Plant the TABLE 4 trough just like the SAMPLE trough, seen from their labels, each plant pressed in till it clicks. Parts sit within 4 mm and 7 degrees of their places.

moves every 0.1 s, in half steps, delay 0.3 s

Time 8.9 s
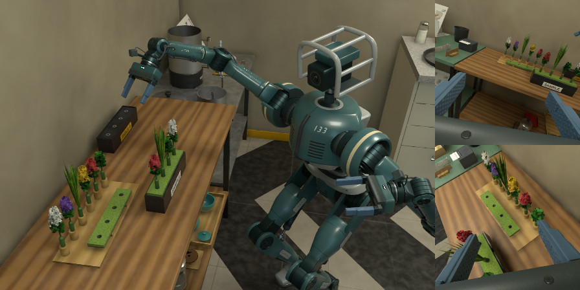C534 R425678586461570440417500555080e501669662 L589697482401511501501496600110e685748508

B496467555
B496469552
B496471548
B496473545
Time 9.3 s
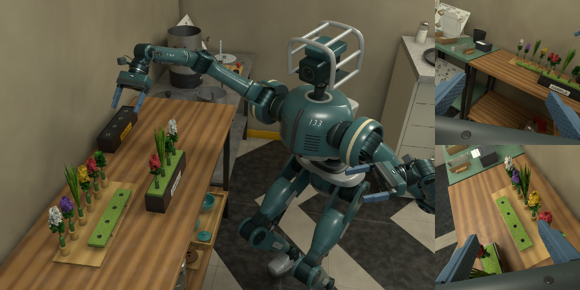C534 R421678567472570434408500539080e483669656 L601697494402511484483496599110e691748537

B496475540
B497478537
B497480533
B497483529
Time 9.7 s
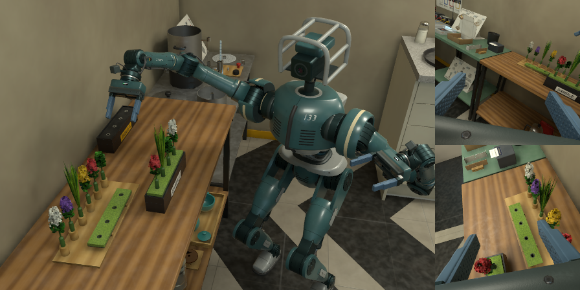C534 R421678552482570431403500526080e469669648 L610697505405511470469496595110e692748561

B497485524
B498488519
B499491515
B499494511
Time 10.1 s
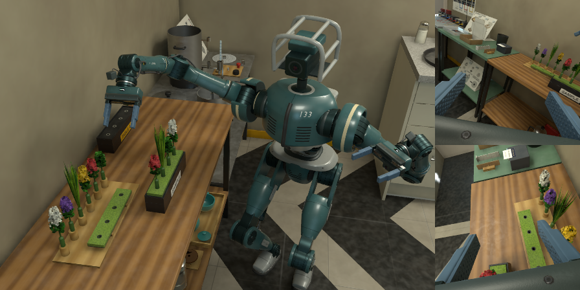C534 R422678541489570429401500516080e461669642 L615697514409511460460496591110e691748578

B499496506
hold
hold
hold
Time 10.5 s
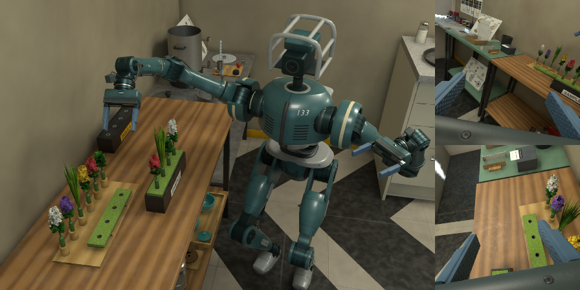C534 R423678536492570429401500511080e457669639 L617697518411511456455496589110e690748585

hold
hold
R493526497
R487556497498500500500
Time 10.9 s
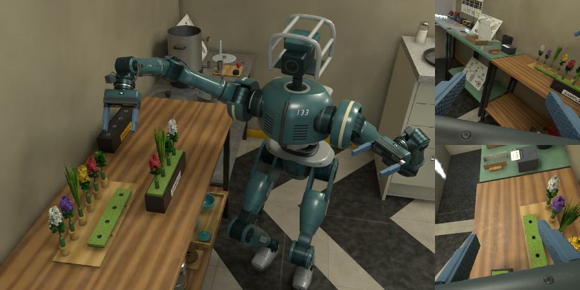C534 R423678536492570429401500511080e456669639 L617697519411511456455496589110e690748586

R480584494
R478600493498502500500
R475608489
R476610487500502500500
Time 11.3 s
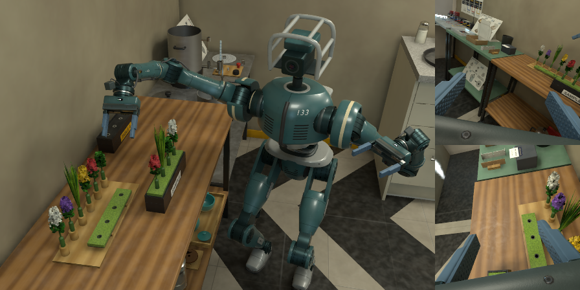C534 R421685536492569428401500511080e455671640 L617697519411511456455496589110e690748586

R482612484500504500500e491530496
R488612482500506500500
R488612482500506500500
R482610484
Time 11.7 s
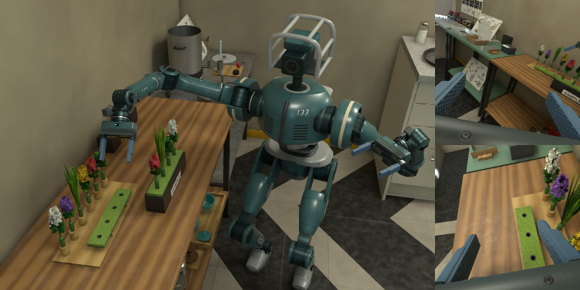C534 R416709533491569428401500512080e451680642 L617697519411511456455496589110e690748586

R473600488502502500500
R469584491502504500500
R474562494
R479544499
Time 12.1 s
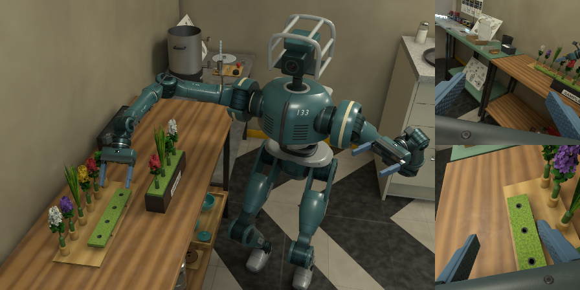C534 R413732529489569428401500515080e450687639 L617697519411511456455496589110e690748586

R487522499
hold
hold
hold
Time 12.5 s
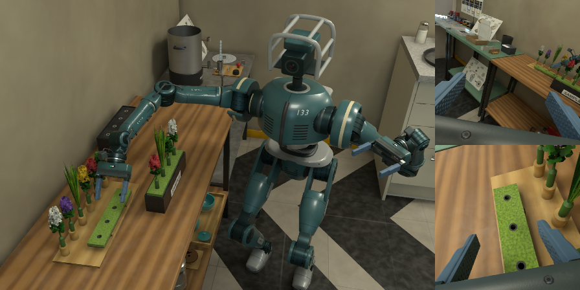C534 R408745528488570429401500516080e449694634 L617697519411511456455496589110e690748586

R498522500
R494546499
R494558499500498500500
R494554499
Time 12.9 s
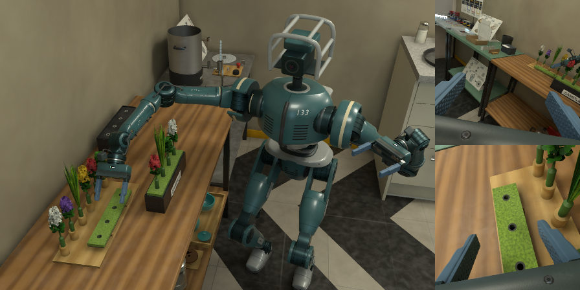C534 R408745528488569429401500516080e449694633 L617697519411511456455496589110e690748586

R496548499
R498538500
R500522500500500502500
R500508500
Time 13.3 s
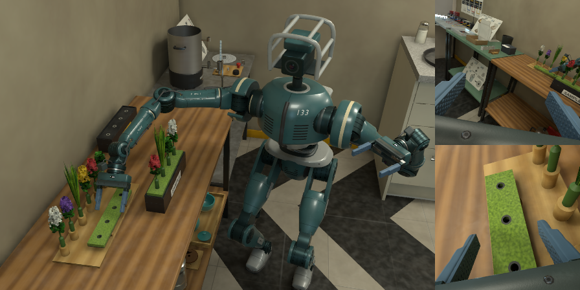C534 R407757528489570429401500515080e449699631 L617697519411511456455496589110e690748586

hold
R500502500
R500500500500500500464
R500500500
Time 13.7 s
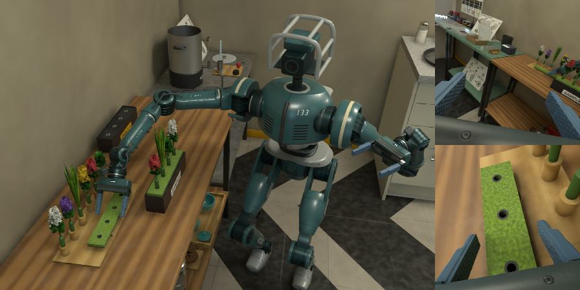C534 R407761528489569429401499515080e449702630 L617697519411511456455496589110e690748586

hold
hold
hold
hold
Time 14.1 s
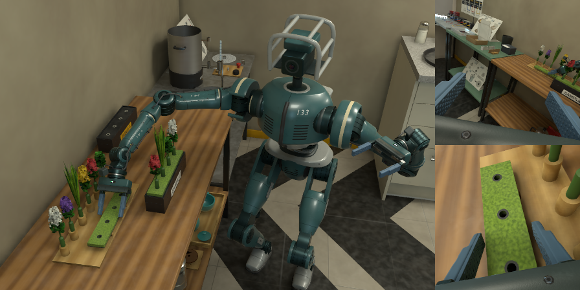C534 R407761528489569429401499515061e449702630 L617697519411511456455496589110e690748586

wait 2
R500486500e500488498
R501472504e499480506
R510462526e498470537
R519464555500502500500
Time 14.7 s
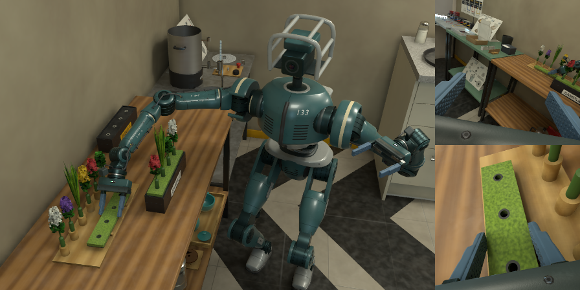C534 R407761528489569429401499515057e449702630 L617697519411511456455496589110e690748586

R526468580500504498500
R533474593e505498614
R533480601500502498500e513516620
R532482605500504500500
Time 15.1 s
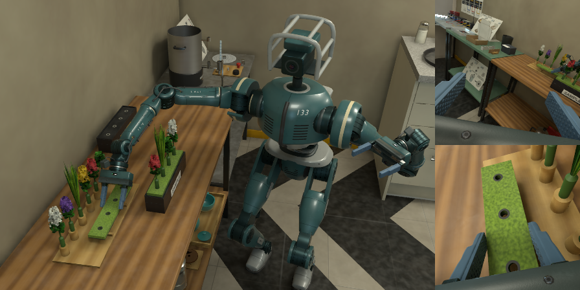C534 R408754534488569429401499516057e448696638 L617697519411511456455496589110e690748586

R528488606500506500500
R524490607500506498500
R517494609500508498500
R511500610502510500500
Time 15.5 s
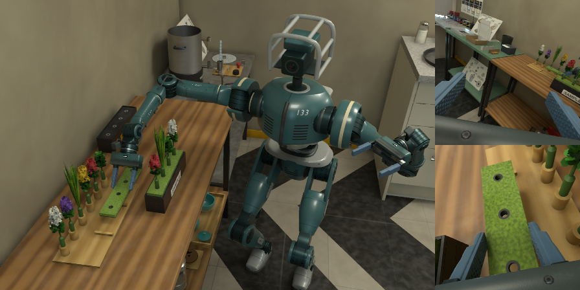C534 R415749555486569429402499519057e451698663 L617697519411511456455496589110e690748586

R505504610502512500500
R499508611500512500500
R497506613500512500500e573552568
R499502613502512500500e575548559
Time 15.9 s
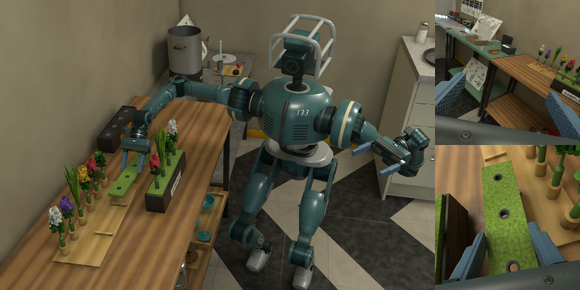C534 R418748578482569430403500525057e461710684 L617697519411511456455496589110e690748586

R503492612502510500500e576540553
R509484611500506500500e574530545
R514472608e572526539
R518464605e564520530
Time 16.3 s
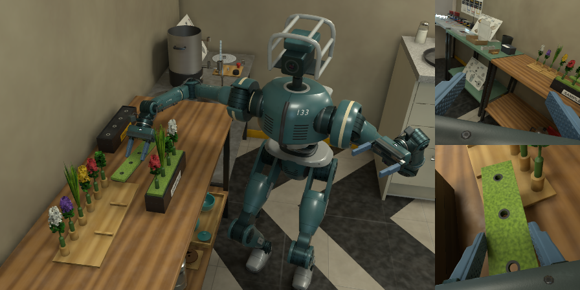C534 R418749601476569432406500534057e476721699 L617697519411511456455496589110e690748586

R511460602502496502500e550512521
R501460604502494502500e536506514
R487466604500492500500e518500508
R473474605500490500500e500496502
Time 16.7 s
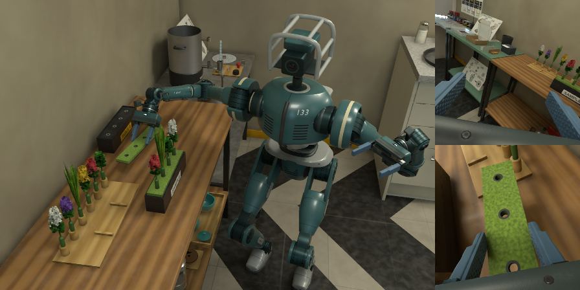C534 R421744623474569432407501537057e491727708 L617697519411511456455496589110e690748586

R458480602502488500500
R452486595502488500500
R450490585500490502500
R453492574500490502500
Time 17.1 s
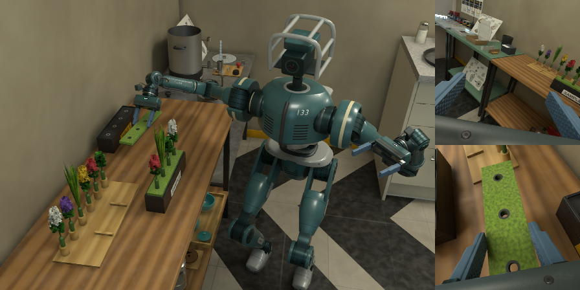C534 R419737645478569431405500531057e496728710 L617697519411511456455496589110e690748586

R463494556e464482486
R472496539500496500500
R484498520500496502500
hold
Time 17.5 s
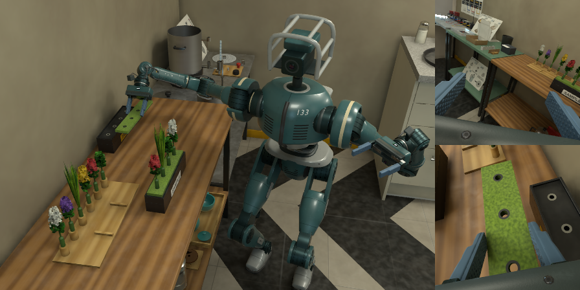C534 R409734663484569430403501523057e489723708 L617697519411511456455496589110e690748586

hold
hold
R479508507
R456516512
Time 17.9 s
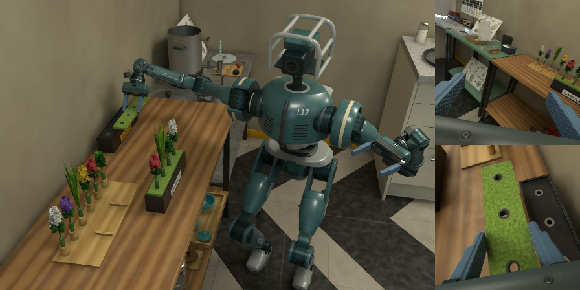C534 R406734668485569429402500520057e485721706 L617697519411511456455496589110e690748586

R434524515
R426528517
R436530517
R454530513502502502500
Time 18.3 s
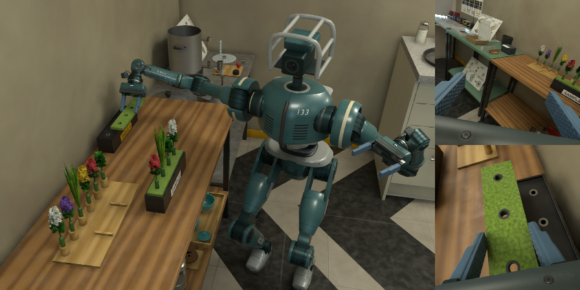C534 R401736669486569429402500520057e481720704 L617697519411511456455496589110e690748586

R473528506
R488528503
R496524501
R500518502
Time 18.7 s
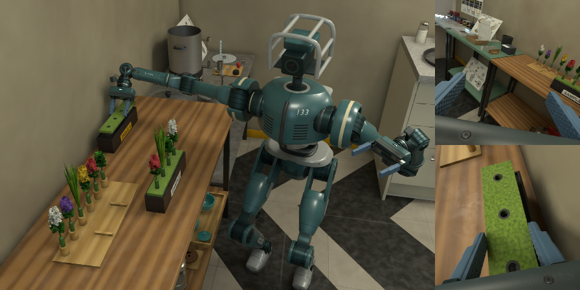C534 R388742672486569429402500520057e469714695 L617697519411511456455496589110e690748586

R500514500
R500514502
R500514502
hold
